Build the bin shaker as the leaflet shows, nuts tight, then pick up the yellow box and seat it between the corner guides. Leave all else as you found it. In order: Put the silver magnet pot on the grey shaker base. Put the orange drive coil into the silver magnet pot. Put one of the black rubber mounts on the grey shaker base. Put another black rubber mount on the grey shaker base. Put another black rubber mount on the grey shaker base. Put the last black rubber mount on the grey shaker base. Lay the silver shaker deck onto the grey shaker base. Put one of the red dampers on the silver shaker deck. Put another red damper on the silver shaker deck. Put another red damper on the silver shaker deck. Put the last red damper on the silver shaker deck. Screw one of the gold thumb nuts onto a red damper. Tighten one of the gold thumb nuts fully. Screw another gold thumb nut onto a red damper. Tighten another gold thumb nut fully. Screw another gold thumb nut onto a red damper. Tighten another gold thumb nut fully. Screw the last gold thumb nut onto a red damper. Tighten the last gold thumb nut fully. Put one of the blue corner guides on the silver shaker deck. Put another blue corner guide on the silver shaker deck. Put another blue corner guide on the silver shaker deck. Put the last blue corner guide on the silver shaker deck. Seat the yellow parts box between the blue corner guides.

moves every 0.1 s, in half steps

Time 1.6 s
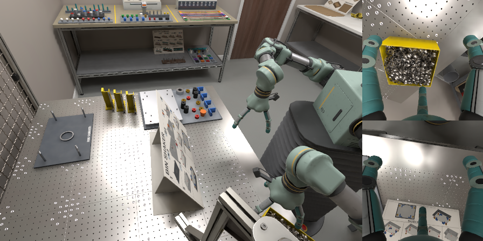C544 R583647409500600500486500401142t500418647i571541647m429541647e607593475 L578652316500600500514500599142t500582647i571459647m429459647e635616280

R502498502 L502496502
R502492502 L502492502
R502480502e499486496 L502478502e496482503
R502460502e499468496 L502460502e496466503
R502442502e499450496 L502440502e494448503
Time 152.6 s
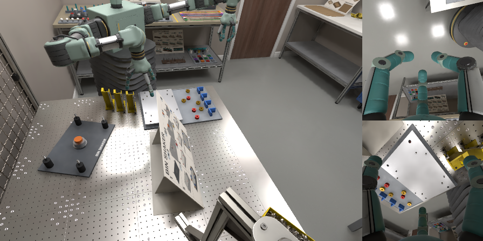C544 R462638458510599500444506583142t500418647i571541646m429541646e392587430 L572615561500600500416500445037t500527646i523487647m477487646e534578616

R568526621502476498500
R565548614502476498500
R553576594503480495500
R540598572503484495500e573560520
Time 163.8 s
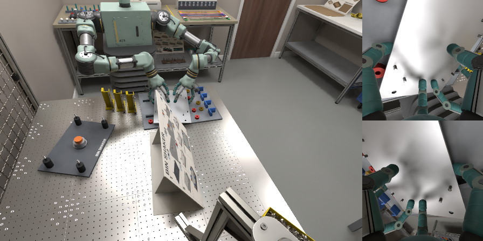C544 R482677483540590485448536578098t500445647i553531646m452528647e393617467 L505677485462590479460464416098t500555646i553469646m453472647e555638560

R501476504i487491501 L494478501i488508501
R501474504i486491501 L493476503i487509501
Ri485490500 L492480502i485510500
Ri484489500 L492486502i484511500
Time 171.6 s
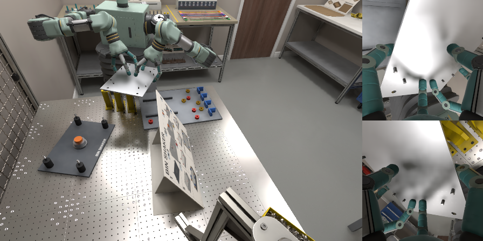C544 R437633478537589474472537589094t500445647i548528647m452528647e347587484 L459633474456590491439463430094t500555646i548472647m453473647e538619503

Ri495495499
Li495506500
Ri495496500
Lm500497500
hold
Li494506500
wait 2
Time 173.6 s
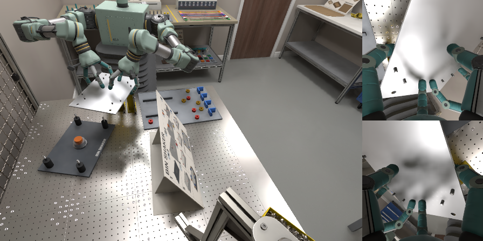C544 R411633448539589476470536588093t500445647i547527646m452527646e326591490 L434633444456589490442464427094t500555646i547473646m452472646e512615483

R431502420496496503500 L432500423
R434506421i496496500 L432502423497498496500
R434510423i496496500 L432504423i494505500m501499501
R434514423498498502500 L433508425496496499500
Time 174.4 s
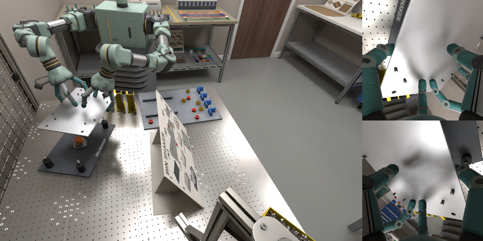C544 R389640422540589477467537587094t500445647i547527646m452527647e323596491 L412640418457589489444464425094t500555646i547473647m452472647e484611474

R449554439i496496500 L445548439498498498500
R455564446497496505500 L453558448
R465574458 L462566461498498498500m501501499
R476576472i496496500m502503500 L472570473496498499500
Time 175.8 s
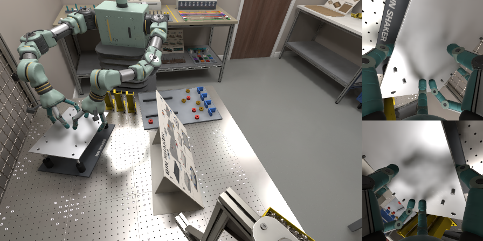C544 R380660411540589478466537586094t500445647i548528646m452527646e328607489 L402659408457589487446463425094t500555646i548472646m453473647e467617474

R509508496504498501500 L506502499506498497500i495506500
R509510494504496501500 L508506498505496495500
R509508496504496501500 L508504500505498495500i494506500
R508506498m502505501 L507502503503498495500
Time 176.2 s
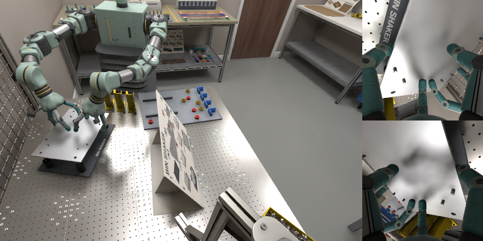C544 R381662409542589481465535587094t500445647i548528646m452527646e332608487 L403661407458590489446466423094t500555646i548472646m453473647e463615474

R506502501
hold
hold
Li493506500
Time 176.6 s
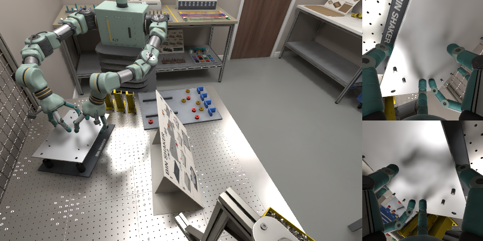C544 R381663409542589482465534587094t500445647i548528646m453528647e333608487 L404662406459591490447467422094t500555646i548472646m453473647e463615474

Rm501504500 L501494506
Ri494494501
hold
Ri494494500 Li493506500
R503494506
R503494506501500504500 L502492508500500500500
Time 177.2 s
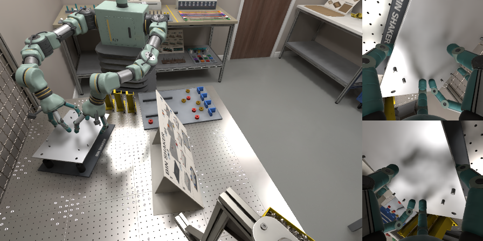C544 R381663409542589482465534587094t500445647i549528647m453527647e334608487 L404662406459591490447468422094t500555646i548472647m453473647e462615474

R501494506i493494500 L500492508502500500500
R502494508
R502492508501498504500i493493500m501504500 L500490508502502500500
Li492506500
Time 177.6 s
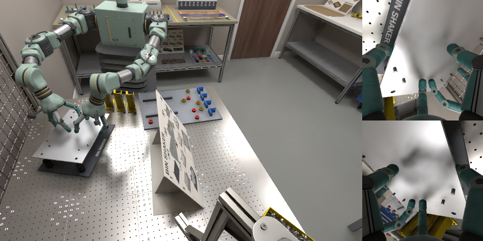C544 R381663409542589483465533588094t500445647i548528647m453528647e334608487 L404662406459591491447468421094t500555646i548472647m453473647e461614474

hold
hold
R503496506
R505500505 L502496508i493507500
R505504505i492494500 L502500510
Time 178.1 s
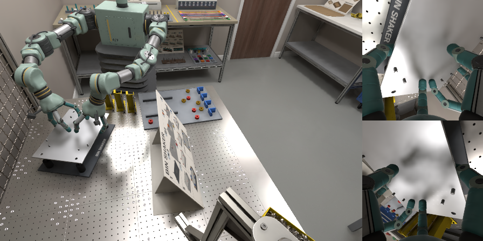C544 R381663409542589484464532588094t500445647i549528647m453527647e334608487 L404662406458591492446468422094t500555646i547472647m453473647e461614474

R507508507i492494499 L504506509500498498500
R505508507 L502508510
R505510507 L502508508
R503510506 L502508508i492506499
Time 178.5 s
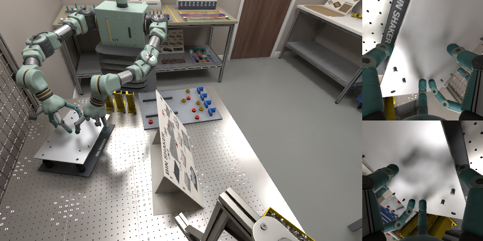C544 R382664409542589484464532588094t500445647i547527646m452528647e335609487 L404664406459591492447469421094t500555646i548473647m453473647e462615474

R503512506 L502508508
R503510506m501504500 L500508508
R505510505 L500508508
R505510505 L500506508
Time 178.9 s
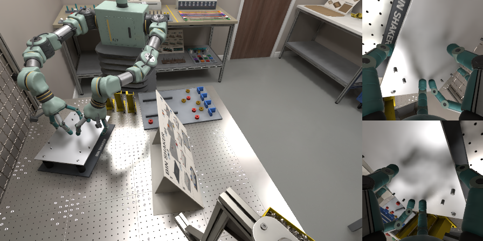C544 R381667409542589484464532588094t500445647i547527646m452528646e335610487 L404666406459591492447469421093t500555646i547473646m453473647e462617475

R505510505i493494500 L502508508
R505510505 L502508508
R505510505 L500508508i493505500
R503510506 L500508508
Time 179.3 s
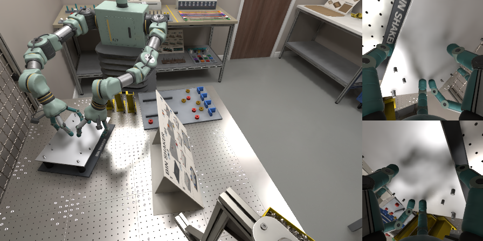C544 R381670409542590484464532588094t500445647i547527646m452528646e335612487 L404669406459591492447469421093t500555646i547473646m453473647e461618475

R503510506i494495501 L500508508
R503510506 L500508508
R505508505m501501500 L500506508
hold
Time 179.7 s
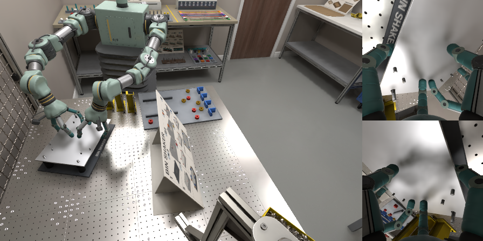C544 R381671409541590484464532587094t500445647i546526647m452530646e336613487 L404670407459591491447468421093t500555646i547473646m453473647e461619475

R505504505m501500501 Li494504500
Rm502499501 L501500506
Ri496497501
Li495503500
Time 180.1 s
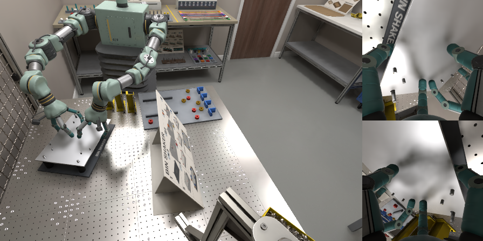C544 R381671409541590484464532587093t500445647i546526647m452529646e336613486 L404671407459591491447469421092t500555646i546474646m453473647e460619475

R503504504i497498500m502499501 Li495502500
R493504505 L507498507
R479504506 L515496505i496502500
R467502508i498499500m503498500 L521496504i496501500
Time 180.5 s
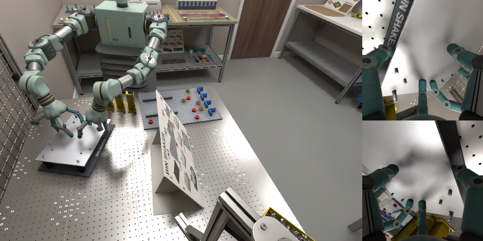C544 R380672410541590484463532587092t500445647i544525647m450527647e335613487 L405671407459591491447468421091t500555646i544475646m453473647e461619475

R461500508 L523494504i498500500
R465492509i503502500m505500500 L519488504i500499500
R475480507i503503500 L517478505i504498500
R485460505m504501500 L513458504
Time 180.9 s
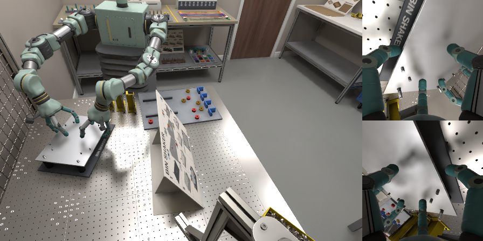C544 R375670410541590484463532587092t500445647i546526647m454527647e331612488 L407669406459591491447469421092t500555646i545474647m453473647e464619475

R491444504m500501500 L511444504i504498500e497474496
R495452505i501501500m498500500 L507450507i502499500
R499468506 L505470507
hold
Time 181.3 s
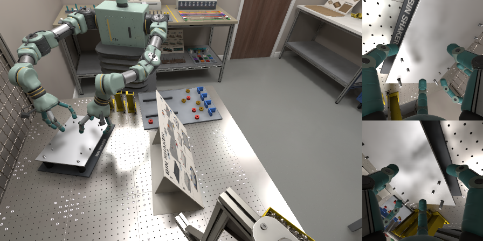C544 R374664410541590484463532587093t500445647i547527647m453527647e330608488 L408662406459591491447469421093t500555646i547473647m453473647e465616474

hold
hold
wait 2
R503496506 L503496507
R505496505 L506496509
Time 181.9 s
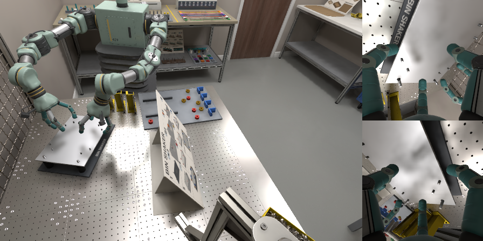C544 R374664410541590484464532587093t500445647i547528647m453527647e329608488 L408662406459591491447469421093t500555646i547473647m453473647e465616474

hold
hold
hold
hold
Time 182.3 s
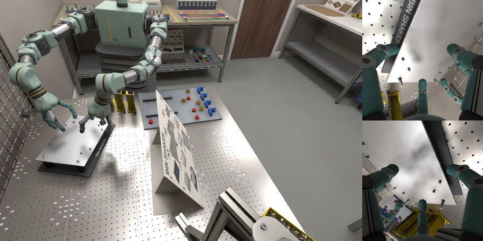C544 R374663410541590484464532587093t500445647i547528647m453527647e330608488 L409662407459591491447469421093t500555646i547473647m453473647e467616474

R513490485 L517488515499500496500
R526484466 L534480526501500494500
R534480457498498500500 L543472532500498492500
R533484461498498502500 L543472530502498491500
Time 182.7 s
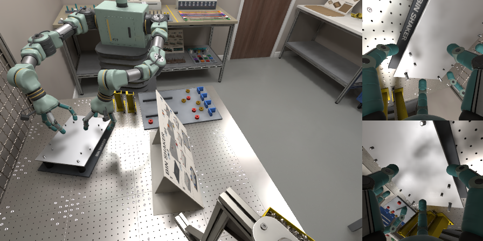C544 R377662406541590484463532587093t500445647i547528647m453527647e339606485 L413660409462592491446470421093t500555646i547473647m453473647e473617474

R528488474 L536472528503498493500
R518490488 L532472526503498493500
L529470525503498493500
L527472523503498493500
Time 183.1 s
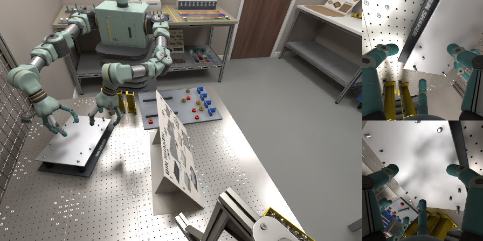C544 R381660401540590484462533587093t500445647i547528647m453527647e357604482 L419655413466594492446474420093t500555646i547473647m453473647e480615474

L520478519
L511488512502500498500
hold
hold
hold
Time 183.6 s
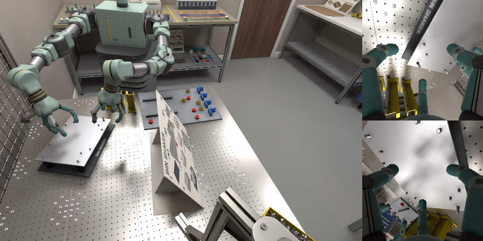C544 R380660401540590484462533587093t500445647i547528647m453527647e358604482 L421653415468594493446475420093t500555646i547473647m453473647e482614474

hold
hold
L498498502
L496498501
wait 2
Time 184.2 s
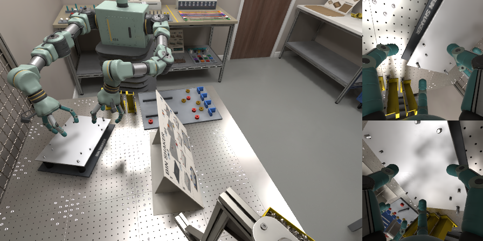C544 R380661401540590484463533587093t500445647i547528647m453527647e358604482 L421654415468594493446475420093t500555646i547473647m453473647e482614474

hold
hold
R501496506493498503500e476508503
R504496497485496509500
R507494484474494515500
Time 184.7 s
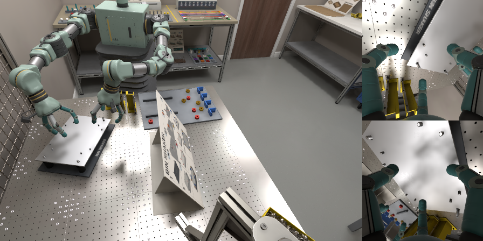C544 R380661400538590481461534586093t500445647i547528647m453527647e354605482 L421654415468594493446475420093t500555646i547473647m453473647e482614474

R510490476467494519500
R512488469461492522500
R514488467459492522500
R513488463459490522500e494498503
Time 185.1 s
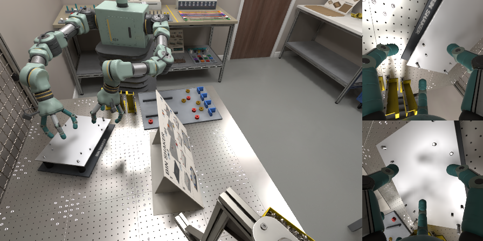C544 R382659393527589463452546574093t500445647i547528647m453527647e347606483 L421654415468594493446475420093t500555646i547473647m453473647e482614474

R513488463459490522500e502498500
R511486461459492522500e504502501
R513484461458492522500
R511486461458492522500
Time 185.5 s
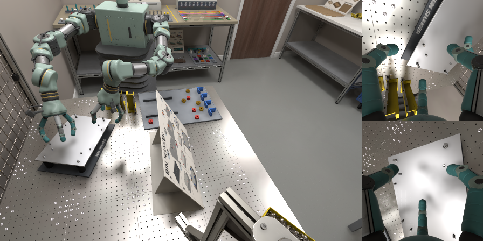C544 R383657385518581444441554560093t500445647i547528647m453527647e345605483 L421654415468594493446475420093t500555646i547473647m453473647e482614474

R513488461458492522500
R511490461459492520500 L500496502
R514492465461490518500
R509494472466492515500
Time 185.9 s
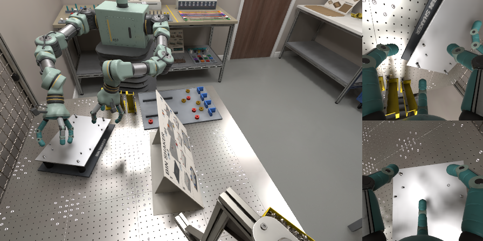C544 R385656377512568428432559544093t500445647i547528647m453527647e346607483 L421654414468594493446475420093t500555646i547473647m453473647e482614474

R508496480474494511500
hold
R504498497493498503500
R500496502
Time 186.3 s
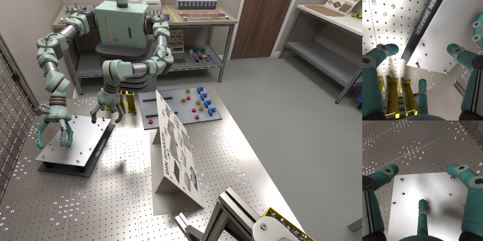C544 R386656374511562422428559537093t500445647i547528647m453527647e347609483 L421653414468594493446475420093t500555646i547473647m453473647e482614474

hold
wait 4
R497496507
hold
hold
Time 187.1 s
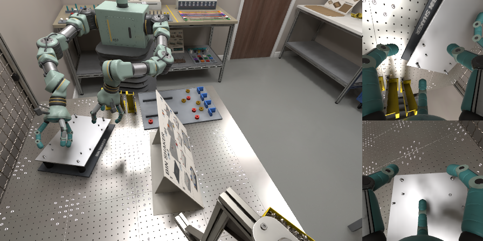C544 R385656374511562422428559537093t500445647i547528647m453527647e347609483 L421654414468594493446475420093t500555646i547473647m453473647e482614474

hold
R501498504
R501502504
R502506502500502502500
R502510502
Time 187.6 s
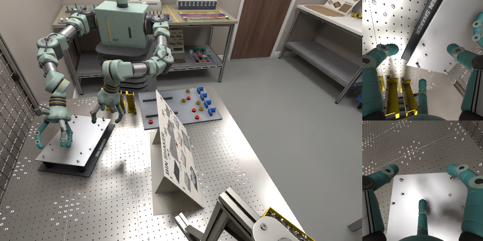C544 R385656374511562422428559537093t500445647i547528647m453527647e347610483 L421654414468594493446475420093t500555646i547473647m453473647e482614474

R502510502
R499512504
R499512504
R499512506
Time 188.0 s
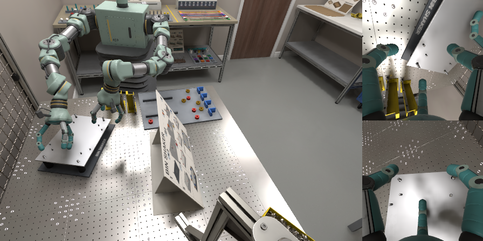C544 R386659374510562422428558538093t500445647i547528647m453527647e349611483 L421654414468594493446475420093t500555646i547473647m453473647e482614474

R499512506
R499514506m498502500
R499518504m497503500
R500518502m495505500
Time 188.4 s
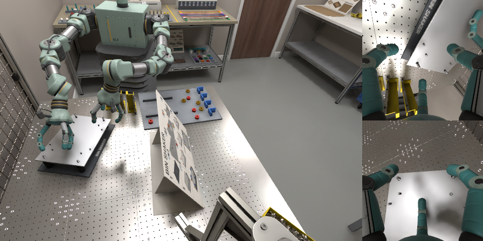C544 R386660374510562422428558538090t500445647i547528647m457523646e349612483 L421653415468594493446475420093t500555646i547473647m453473647e481614474

hold
Rm492508501
Rm490510501
Rm489511501
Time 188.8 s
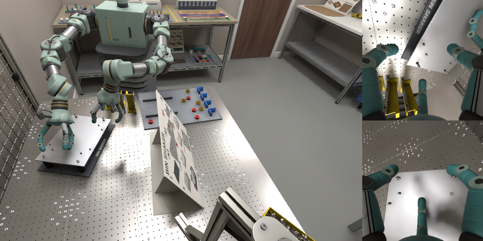C544 R386660374510563423428558538088t500445647i547528647m459522646e350612483 L421653415468594493446475420093t500555646i547473647m453473647e481614474

Rm487512501
Rm486513501
R496514501m485514501
R494514501m484515500
R490514500m483515500
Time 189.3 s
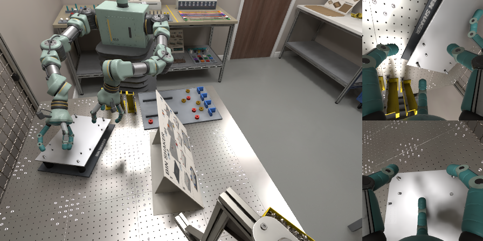C544 R386660374510563423428559538090t500445647i547528647m456524647e350612483 L421653415468594493446475420093t500555646i547473647m453473647e481614474

R487514498m483515499
R488506500m492507499
R488506500m494506499
R488508500
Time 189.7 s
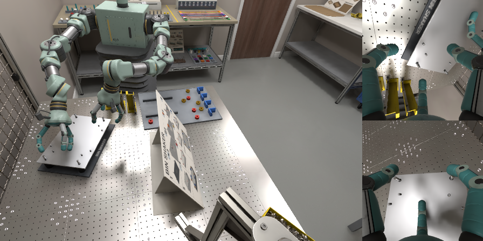C544 R385661374510563423428559538095t500445647i547528647m449527647e349613483 L421653415468594493446475420093t500555646i547473647m453473647e481614474

Rm496508499
R490506502
Rm497509499
hold
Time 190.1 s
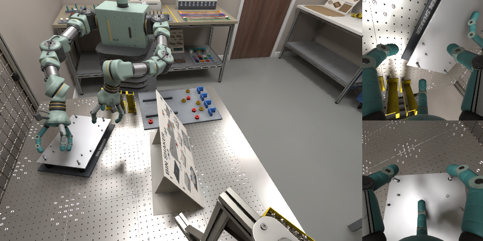C544 R384661373510563423428559538094t500445647i547528647m450526647e349613483 L421653415468594493446475420093t500555646i547473647m453473647e481614474

hold
R496482511m497510500 L494484522500498498500
R498464521 L494470544501496496500
R502456532504506501500m497509500 L503452577500494492500
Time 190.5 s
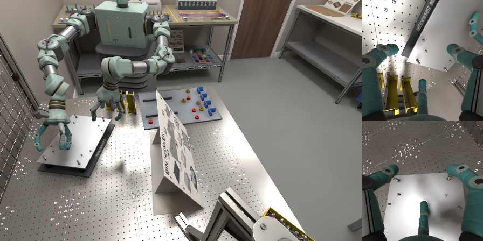C544 R383659375510563423428558538098t500445647i547528647m449534647e347612484 L421651418469595492447476419093t500555646i547473647m453473647e483613474

R509462545510512500500m501500500 L521444600502492491500e561492511
R520468561518520501500m503494500 L550448611502492489500e579494517
R525466577524526499500t500503500i497498500m501494500 L576458608504490489500
R530462584528530499500t500510500i490494500m507492500 L598472597504490489500
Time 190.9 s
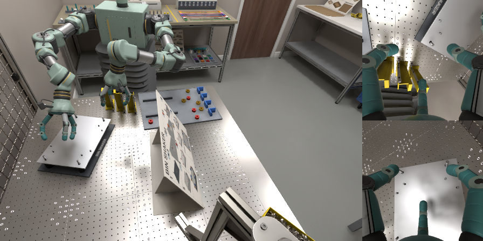C544 R386653384502570429434554552093t500447647i546527647m450530646e344604484 L429643435475596491450479416093t500555646i547473647m453473647e496612477

R529458588532532498500m510492500 L610480587506488489500
R530456590534534495500t500508500i490494500m510493500 L620488574506488489500
R528452590534534495500t500511500i489494500m510494500 L625492565506488489500
R528452590533534494500t500512500i489494500m510494500 L629498556506490489500
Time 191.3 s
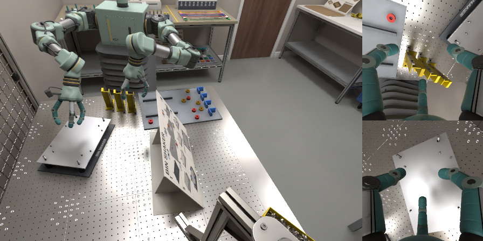C544 R390648397493580441445546570068t500458647i534520647m461522647e346593484 L447641445481598492454483413093t500555646i547473647m453473647e514610484

R528452590531534494500t500513500i489493500m510494500 L632500550506490489500
R528452590531534492500t500512500i495497500m510494500 L634502541506490489500e585490561
R527452588531534490500t500506500i495497500m511494500 L637504533508490488500
R527452588532534488500t500503499i495497498m503498499 L637504524508490488500
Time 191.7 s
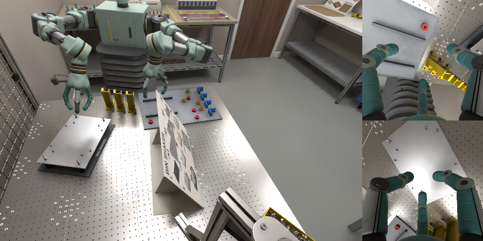C544 R395641412487590458462535586041t500473647i525515647m473515647e350583484 L470642452487599494458489410093t500555646i547473647m453473647e530608494

R525452589532534488500t500511496i484491494m512494495 L638504516506488487500
R523456589530534486500t500502499i498499499m502499499 L636504508506488487500
R523460589530534486500t500506498i494496498m509495498 L636504500506488489500
R525462589528534484500t500495502i506503503m498501503 L635504490506490489500
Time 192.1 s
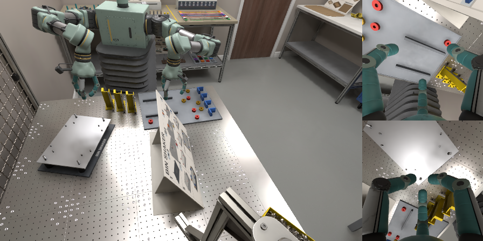C544 R401633429488597478485520597024t500480645i516509644m482511644e352577486 L496644453495600497465496407093t500555646i547473647m453473647e541605505

R525466589528534484500t500496502m498501502 L629502483504490489500
R523472587527534483500i505503502 L606500481504492491500
R521478586525532483500 L580498482503494493500
R516486570521526484500 L545498489
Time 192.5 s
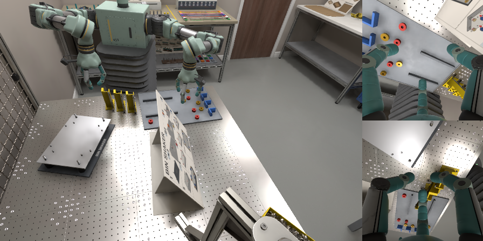C544 R406629443496600494505506600033t500475647i521512647m479512646e350574487 L514644450499600500469499405093t500555646i547473647m453473647e546602510

R513492555516518489500 L519496494499498496500
R506496533511510492500
hold
hold
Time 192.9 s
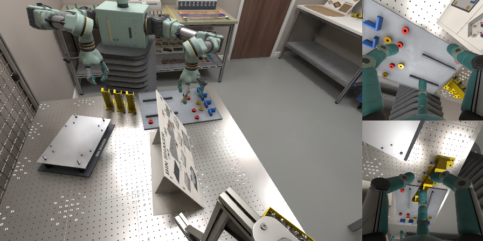C544 R407628448500600500512500599034t500475647i522512647m479512646e348575487 L515644449500600499469500405093t500555646i547473647m453473647e546601511

hold
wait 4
R496498501 L494498503
hold
hold
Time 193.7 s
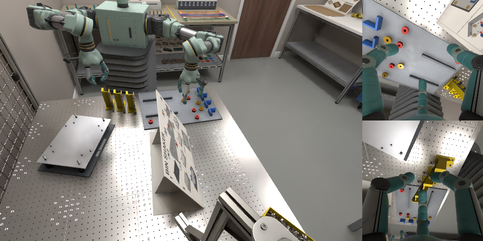C544 R407628448500600500512500599034t500475647i522512647m479512646e348576487 L515644449501600499469499405093t500555646i547473647m453473647e546601511

hold
R498498502 L498496502
hold
B500501501
B500506508
B499517521
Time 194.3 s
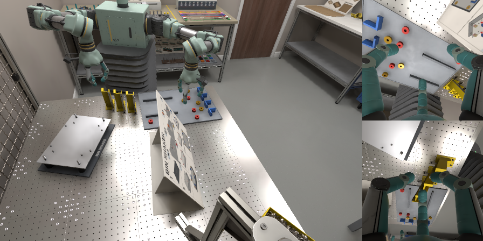C544 R408629448500600500511500599034t500475647i522512647m479512646e350576486 L516644450501600499470500405093t500555646i547473647m453473647e547601512

B497529536
B496540549
R515496505498500502500 B495549560
B494555568
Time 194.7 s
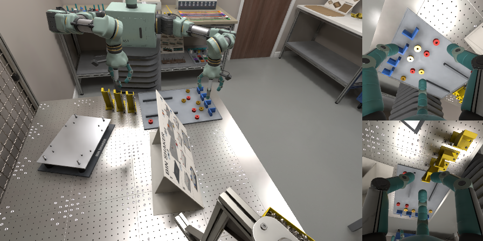C544 R441629448500600500498500600034t500475647i522512647m479512646e378575479 L548644464501600500483500401093t500555646i547473647m453473647e570601530

B493558572
L494494503500500500500 B493558572
B493556569
B494550563
